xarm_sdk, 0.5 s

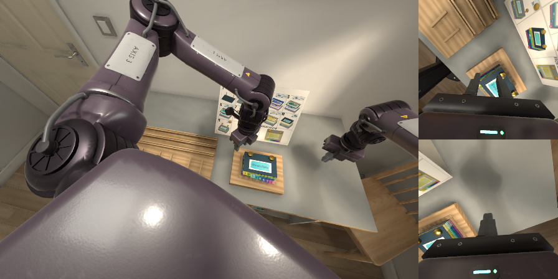R 627 -174 161, 0 0 -100, 12 -99 0, 0. L 440 137 194, 1 0 -100, 97 -22 0, 37. Base. Head 39 58. Camera 112 43 752, 41 33 -85, 62 -78 0
right.set_servo_cartesian([627.4, -174.2, 161.1, -179.9, -0.1, 6.7])
right.set_gripper_position(0)
left.set_servo_cartesian([439.8, 137.2, 194.1, 179.7, 0.0, 77.0])
left.set_gripper_position(283)
base.move(0.0, 0.0, 0.0)
head.move(38.6, 58.1)

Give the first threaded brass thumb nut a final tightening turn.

finish()
